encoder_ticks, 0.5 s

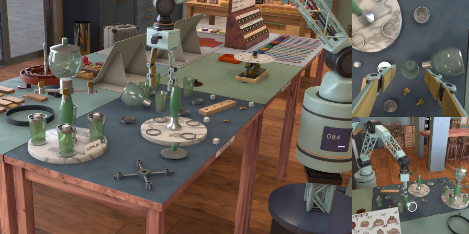R joints 76 38 91 0 51 -47, 231 -803 129, 0 1 -100, -49 -87 -1, 87. Torso joints 18. Camera 2210 -548 738, -93 -9 -36, -11 99 5
2913,2482,3084,2050,2630,1517,87,18

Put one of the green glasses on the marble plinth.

2912,2487,3092,2048,2613,1520,87,18
